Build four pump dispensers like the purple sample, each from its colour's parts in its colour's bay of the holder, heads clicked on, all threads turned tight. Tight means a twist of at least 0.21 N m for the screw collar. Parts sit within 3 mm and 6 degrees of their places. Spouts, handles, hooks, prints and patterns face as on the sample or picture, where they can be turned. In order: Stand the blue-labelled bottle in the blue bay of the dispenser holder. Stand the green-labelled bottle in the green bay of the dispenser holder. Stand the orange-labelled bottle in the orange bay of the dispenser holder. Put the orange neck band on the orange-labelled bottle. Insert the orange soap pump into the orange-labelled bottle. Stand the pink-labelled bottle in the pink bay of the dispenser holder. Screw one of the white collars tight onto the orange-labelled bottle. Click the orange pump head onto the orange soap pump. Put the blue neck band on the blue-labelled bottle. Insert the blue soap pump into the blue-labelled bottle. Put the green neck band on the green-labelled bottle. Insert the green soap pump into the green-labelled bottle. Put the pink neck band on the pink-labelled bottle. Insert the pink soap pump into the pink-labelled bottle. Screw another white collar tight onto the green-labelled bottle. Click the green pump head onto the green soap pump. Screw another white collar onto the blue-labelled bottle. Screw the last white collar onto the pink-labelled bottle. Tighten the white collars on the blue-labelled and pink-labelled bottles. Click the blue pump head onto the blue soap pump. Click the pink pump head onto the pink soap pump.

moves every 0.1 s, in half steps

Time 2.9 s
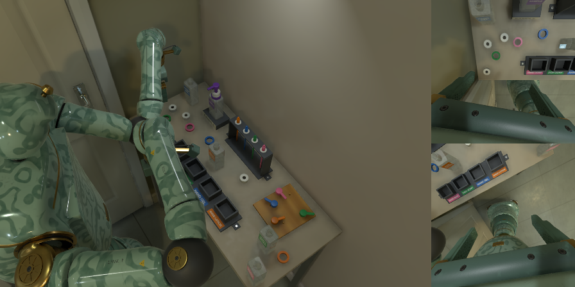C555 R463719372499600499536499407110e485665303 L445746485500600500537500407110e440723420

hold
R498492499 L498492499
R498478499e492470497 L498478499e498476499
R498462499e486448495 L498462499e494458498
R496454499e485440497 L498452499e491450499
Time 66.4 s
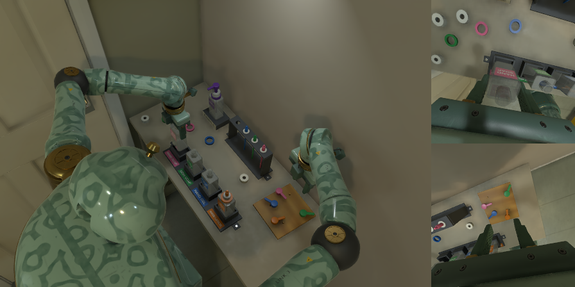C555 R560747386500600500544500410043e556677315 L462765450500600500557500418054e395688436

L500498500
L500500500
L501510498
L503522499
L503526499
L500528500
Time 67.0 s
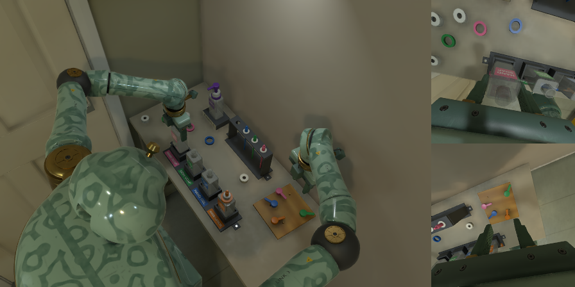C555 R560747386500600500544500410043e556677315 L463768450500600500557500418054e397689436

L498532499
L498536499
L501534498
L499528497
L498518499
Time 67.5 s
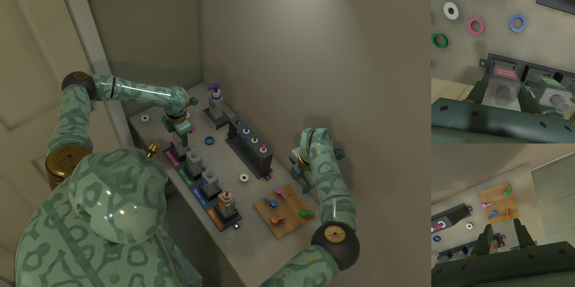C555 R560747386500600500544500410043e556677315 L463778450500600500557500418054e399693436

L498510499
L500504500
hold
hold
hold
L498500499500500500516
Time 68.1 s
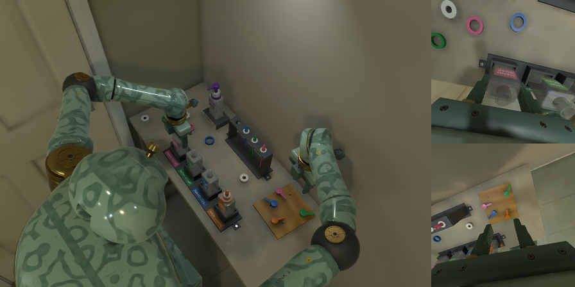C555 R560747386500600500544500410043e556677315 L463779450500600500557500418054e399694436

hold
hold
L500498500
L500484500
L500460500
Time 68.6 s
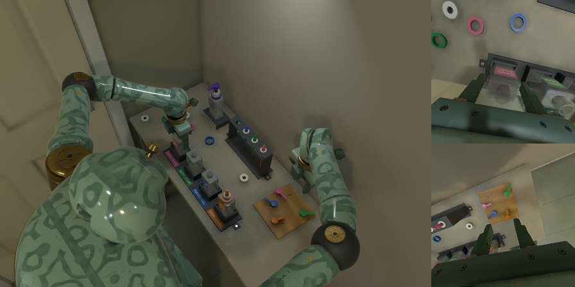C555 R560747386500600500544500410043e556678315 L463778450500600500557500418070e399693436

L495438504500492500500
L488426511500478500500
L473434525500466500479
L455456544500462500500
L443484558500460500500
